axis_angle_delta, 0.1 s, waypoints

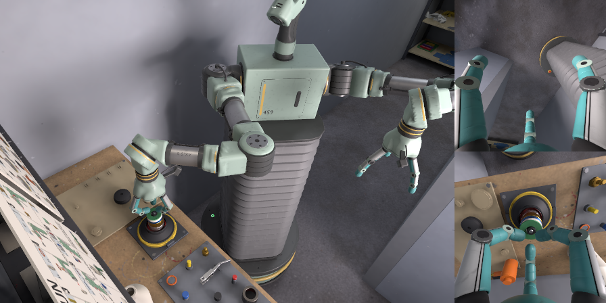R 374 -435 119, 0 0 -100, 100 -1 0, 20, tips 0 -18 133, 15 9 133, -16 9 133. L 404 240 262, 0 0 -100, 0 -100 0, 142, tips 0 82 147, 71 -41 147, -71 -41 147. Base. Camera 974 -329 929, -71 13 -69, 12 99 5

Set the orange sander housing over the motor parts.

right position: 0.0 0.0 0.3; rotation: 0.36 0.61 -0.71 0.7; gripper: 2.1; thumb: 0.0 0.1 0.0; index: 0.0 0.0 0.0; middle: 0.0 0.0 0.0
left position: 0.0 0.0 0.0; rotation: 0.41 -0.91 0.02 0.1
base: 0.0 -0.1 0.0
